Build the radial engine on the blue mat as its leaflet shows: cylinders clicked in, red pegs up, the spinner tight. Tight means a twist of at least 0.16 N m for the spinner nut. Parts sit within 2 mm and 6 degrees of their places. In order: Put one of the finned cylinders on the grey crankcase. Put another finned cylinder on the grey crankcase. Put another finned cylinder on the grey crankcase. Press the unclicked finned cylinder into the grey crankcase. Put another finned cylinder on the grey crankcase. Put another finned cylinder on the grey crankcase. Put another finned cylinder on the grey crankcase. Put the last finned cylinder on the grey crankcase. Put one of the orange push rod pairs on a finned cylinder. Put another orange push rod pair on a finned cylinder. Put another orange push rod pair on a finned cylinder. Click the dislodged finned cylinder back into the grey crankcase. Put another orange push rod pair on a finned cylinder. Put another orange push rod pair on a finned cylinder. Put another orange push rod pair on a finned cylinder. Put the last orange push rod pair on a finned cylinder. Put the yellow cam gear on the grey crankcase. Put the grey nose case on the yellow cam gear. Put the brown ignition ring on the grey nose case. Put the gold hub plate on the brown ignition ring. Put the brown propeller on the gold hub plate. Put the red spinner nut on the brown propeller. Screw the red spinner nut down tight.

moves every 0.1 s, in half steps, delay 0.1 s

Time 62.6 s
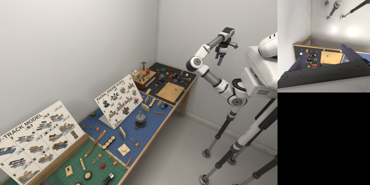C540 R660642514500600501472501404110e591619465

hold
B504500499
B514500497
B528500493
B541500490
B551499487
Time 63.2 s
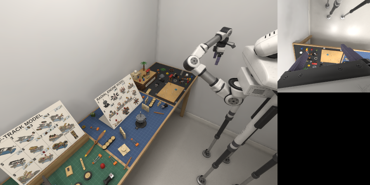C540 R650642519500600501470501405110e582619471

B558499486
B561499485
B561499485
B557499486
B550499488
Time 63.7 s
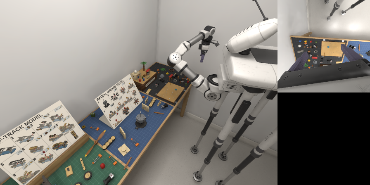C540 R627642531500600501465501406110e555619488

B539500490
B527500493
B514500497
hold
hold
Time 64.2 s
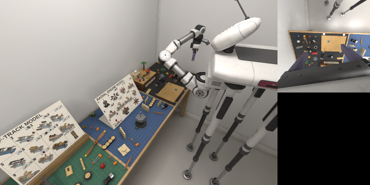C540 R617642537500600501463501407110e544619495

hold
hold
hold
hold
R500502500500502500494
R501516507500506500500
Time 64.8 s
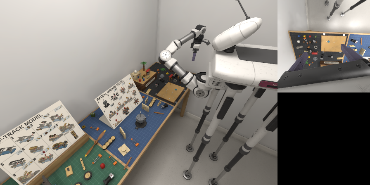C540 R618642537500600501463501407110e545619495

R500534516500512500500
R501562528500524500494
R503586540500536500500e492554531
R502600546500542500494e493540519
R501604547500542500500e494542518
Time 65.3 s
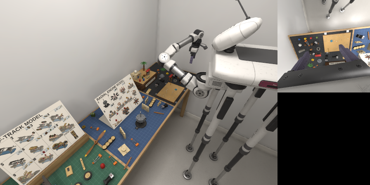C540 R618660545500600500441500420092e543629501

R501604547500542500494e497560527
R502606548499544498500e501560528
R501606550500544500494e502534517
R502604548502544499500e506534519
R502604548502542499494e507548523
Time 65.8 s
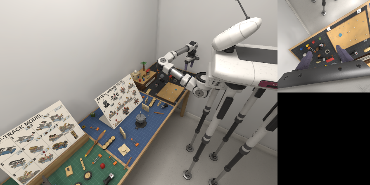C540 R618689558500600500413500450080e544641507

R501604547502540499500
R501592541500536500494
R500574534500532500500
R501550523502522499500
R499530514503512500500
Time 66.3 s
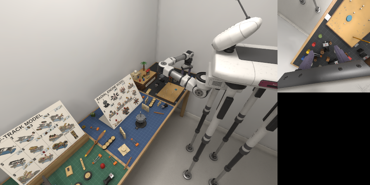C540 R618711568500600499402500478068e547654513

R499512508
R501504502500502500500
R502500499500500500497
hold
hold
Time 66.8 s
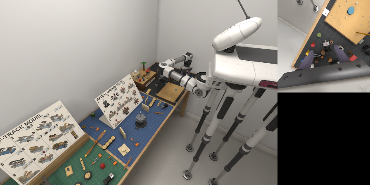C540 R618713569500600500402500481068e547655513

hold
hold
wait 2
R500500500500500500494
hold
R500500500500500500494
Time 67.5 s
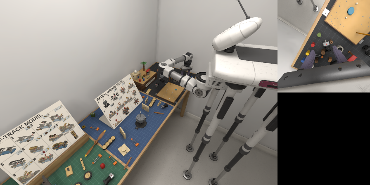C540 R618713569500600500402500481059e547655513

hold
R500500500500500500494
hold
R500500500500500500494
hold
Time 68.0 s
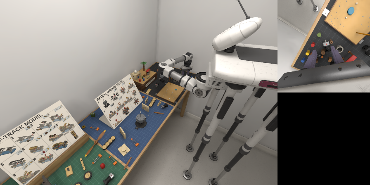C540 R618713569500600500402500481041e547655513

R500500500500500500497
hold
R501502507497500508500
R506508519496498522500
R508520530493496538500
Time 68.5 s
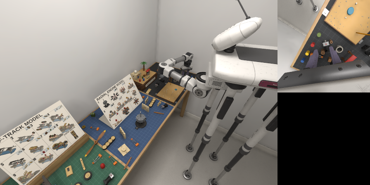C540 R618713570495600499402495481038e551653517

R505536536491496550500
R498548528493496543500
R489554512
R484544500
R490522498
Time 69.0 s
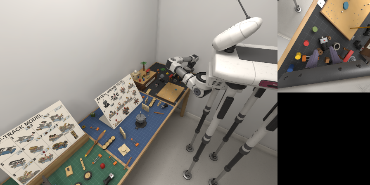C540 R617724577466594493409465479038e566653527

hold
hold
R500500500
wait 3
R499502498
R497506500
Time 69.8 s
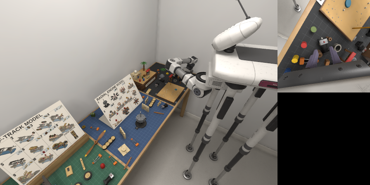C540 R617726577466594493408466479038e566654527

R494508500
R494510500
R497510500
R497510500
R497510500
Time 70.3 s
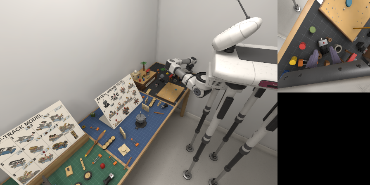C540 R615728576466594493408466479038e565655527

R496510498
R496510498
R497510500
R497510500
R497510500
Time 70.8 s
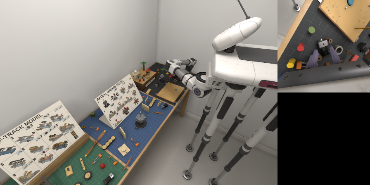C540 R614731576466594493408466479038e565656526

R494510500
R494510500
R497508500
R497508500
R497510500
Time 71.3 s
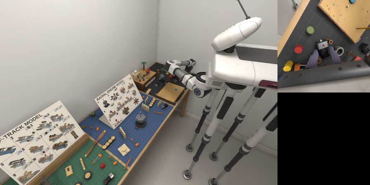C540 R613734576466594493408466479038e564657526

R496512498
hold
hold
R500500500
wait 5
R500500500500500500494
hold
hold
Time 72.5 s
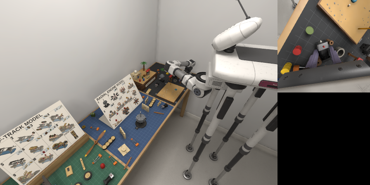C540 R613735576466594493408466479038e564658526

R500500500500500500494
hold
R500500500500500500494
hold
hold
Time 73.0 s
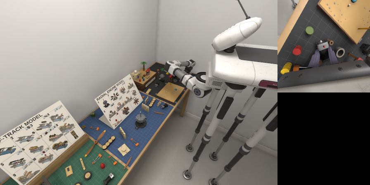C540 R613735576466594493408466479027e564658526

R504490502
R510472502
R520444504
R531412505
R524404488500496497500
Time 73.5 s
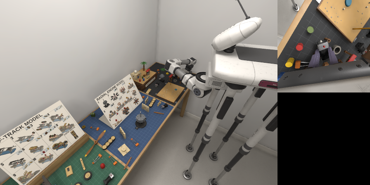C540 R616724577466594493409465478028e566652527

R481424450502484496500e461440467
R440452422503474495500e426438439
R424470410502470493500e412454423
R420480405500468494500
R419484403500468494500
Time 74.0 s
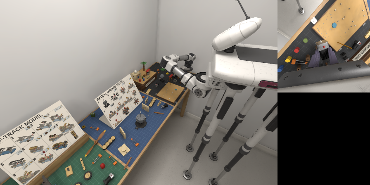C540 R603711557473596489414470458028e548639511

R417486405503468495500
R417486405503468495500
R417484405503468495500e427496373
R417484405503468495500e435508363
R417486405503468495500
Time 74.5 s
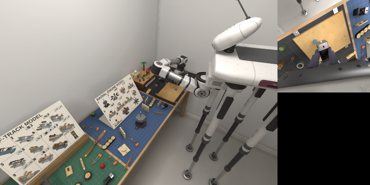C540 R579707529483597486430478432028e527637478

R419486406505468496500
R419484406505468496500
R419484406505468496500
R420484408505470496500e512496336
R420486408505470496500e531490341
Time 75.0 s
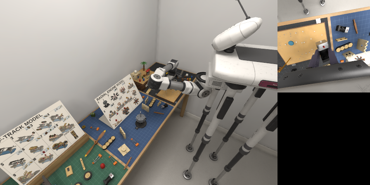C540 R557703503491599487452484414027e523637434

R420486408506468498500
R420484408506468498500
R420484408506470498500
R419486409504470499500
R419486409504468499500
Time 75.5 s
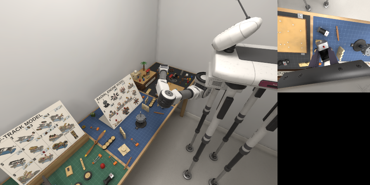C540 R538699481497600491476490403027e539640396

R419486409506468500500
R419484409506470500500
R419484409506470500500
R419486409507470499500
R419486409506470500500
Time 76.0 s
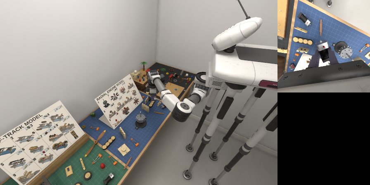C540 R515695456500600497505497400027e556644377

R424486415506470500500
R433488426504474502500
R447492442504480502500
R466494464501488502500
R481498482500494500500
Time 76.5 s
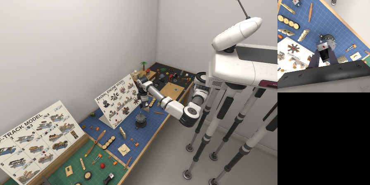C540 R499692438499600501526501403027e562646372

R492498494
hold
hold
R500500500
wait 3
R517504501490500498500
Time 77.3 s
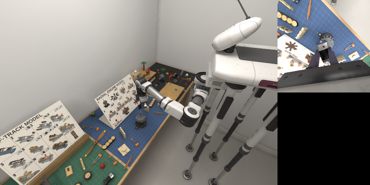C540 R499692437500600500527500404027e562646373

R538510501478500496500
R565524505457502490500
R582540506444502485500
R563568506460502490500e466454540
R535594504e482488519
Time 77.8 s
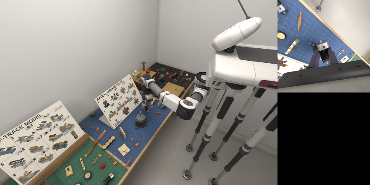C540 R514701438507594467524466409027e555635380

R514598501e485522505
R503584503502500499500e483538502
R500558503
R501534502
R500516500
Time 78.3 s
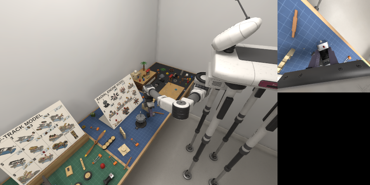C540 R516721438508594466524465409027e552642381

hold
hold
hold
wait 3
R496500495501500502500
R492500491501502502500
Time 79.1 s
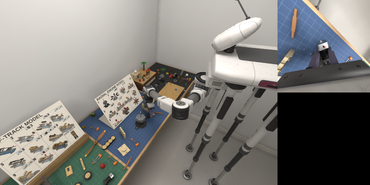C540 R515721438508594467524466409027e552642381

R489500491501502502500
R488500495
R489500496
R490500498
R490500498
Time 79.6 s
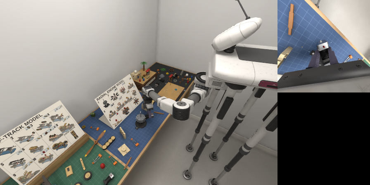C540 R512721436507594467524466409027e552642380

R487500498
R489500496
R490500498
R487500498
R483500496
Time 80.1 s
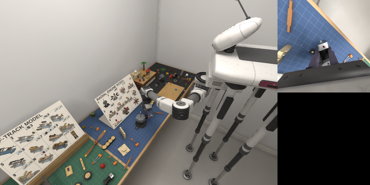C540 R511721436508594467523466409027e552643381

R483500496
R483500496
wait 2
R480500496
R476500494
R474500494
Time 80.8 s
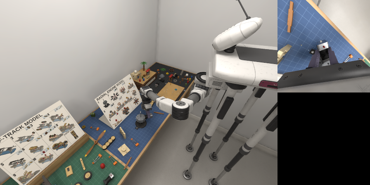C540 R510721436509594467523466409028e551643381

R474500494
R472500492
R472500492
R472500492
hold
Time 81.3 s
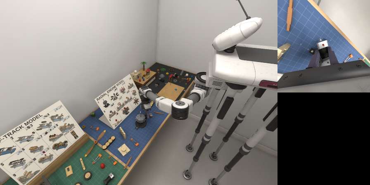C540 R509721435510594468523466409028e551643381

hold
hold
R483500496
R490500498
R496500498
R500500500
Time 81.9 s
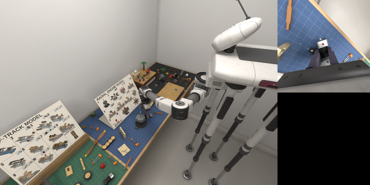C540 R509721435508594467524466409028e551643381

R503500500
hold
hold
R500500500500500500500
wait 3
R501500502500500500512
hold
hold
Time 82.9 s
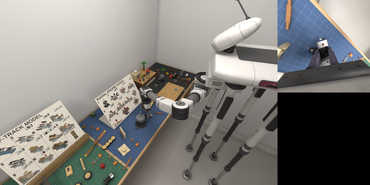C540 R509721435507594467524467409027e551643381

hold
hold
hold
R500492500
R502474499
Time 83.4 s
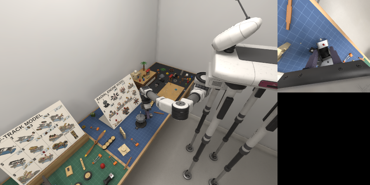C540 R509721435507594467524467409039e552642381

R507460515500498500527
R517462554504488502500
R525474592507480502500
R532490613508474503500
R535502623508472503500
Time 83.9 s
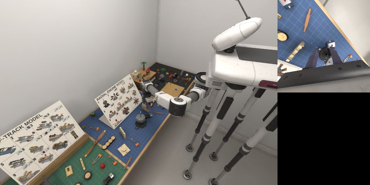C540 R515713456509596473539472412062e545639388

R535506626510472502500
R535506626510472505500
R534506624510470505500
R534506624510470505500
R534506624509472508500
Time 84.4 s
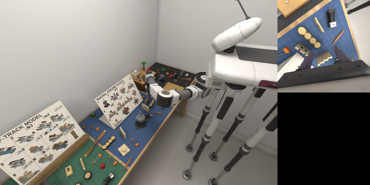C540 R523715487511598483560480423066e530642409

R534506624509472508500
R534506624509472508500
R531508624508472506500
R531508624507470508500
R532506623508470509500
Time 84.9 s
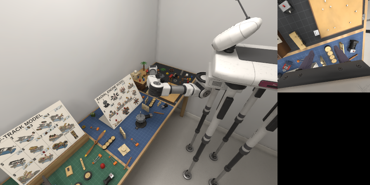C540 R532717521507599493580490440066e521644437

R532506623508472509500
R530506617505474509500
R526506607505476509500
R521504585504480507500
R514502556504486505500
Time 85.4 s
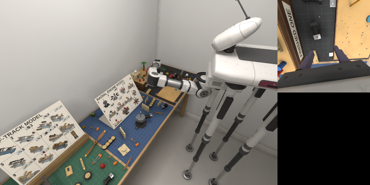C540 R540718551501600498592499460066e522644465

R506502532503492503500
R502502514
hold
hold
hold
hold
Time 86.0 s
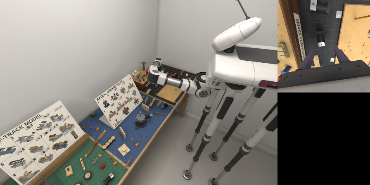C540 R541718555499600500593500464066e523644469

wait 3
R494516505501506502494
R491534511503512500500
R492556509503510500500
R497568505500504500494
R500560503
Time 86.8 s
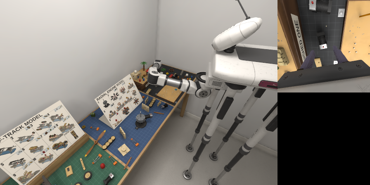C540 R539727557499600501591501458055e522650471

R498546501500500500494
R500534500
R502526499501500502496
R500514500
hold
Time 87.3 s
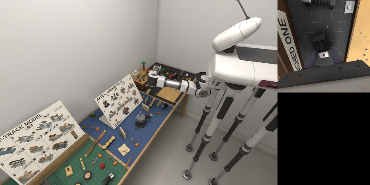C540 R539738557498600501591502458044e522655472

hold
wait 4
R499500498
hold
hold
hold
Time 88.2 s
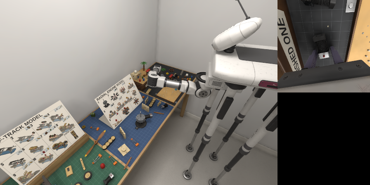C540 R539738557498600501591502458044e522655471

R500500500500500500494
hold
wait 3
R500500500500500500494
hold
R500500500500500500494
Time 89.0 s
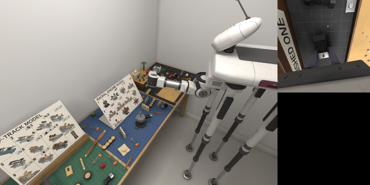C540 R539738557498600501591502458032e522655471

hold
R500500500500500500494
R500490500
R500470500
R498438501
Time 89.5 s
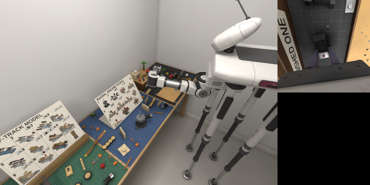C540 R539735557498600501591502458031e522653471

R497402500
R493394482499486498500
R485410455499462498500e498452449
R475444429500436500500e494462420
R467478407500414500500
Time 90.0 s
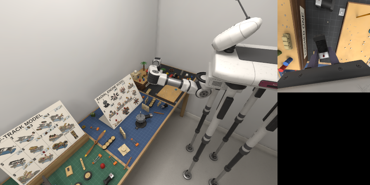C540 R536712548498600501599502483031e522640460

R464498394500402500500
R463506390498398501500
R463508387498398501500
R463508387500398500500
R463508390500398500500e521510387
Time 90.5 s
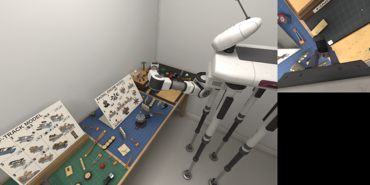C540 R526713518498600500571501570031e525633430

R463508390499398498500e526514393
R463508390499398498500e538496401
R464506388500396500500
R464508388500396500500e549506404
R461508388500398500500e550520409
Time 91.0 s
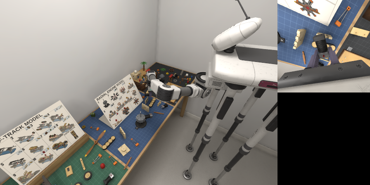C540 R516715487499600500482500598031e536634402

R460508389500398500500e555508420
R463508390498398501500e559492433
R468512398498408501500
R472520416500424500500
R480526443500448500500
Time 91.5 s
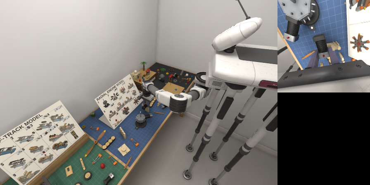C540 R507719459499600500413499550031e551634385

R490532477500476500500
R497524497
R501512502
hold
R500500500
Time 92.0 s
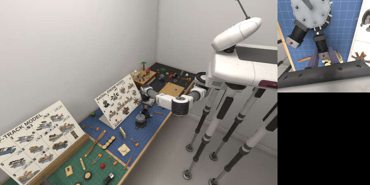C540 R506724456499600500408499540031e551636383

hold
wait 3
R497500497
R493500492501498502500
R494500490
R495500488
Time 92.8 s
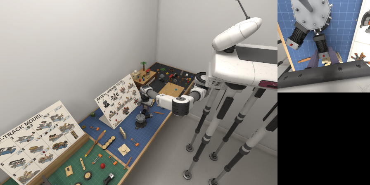C540 R505724455498600501408498539031e552636383

R495500488
R495500488
R496500490
R495500491
R494500490
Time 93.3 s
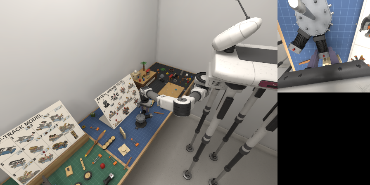C540 R503724452498600501408498539031e553637381

R495500488
R494500484
R490500479
R487500476
R486502472
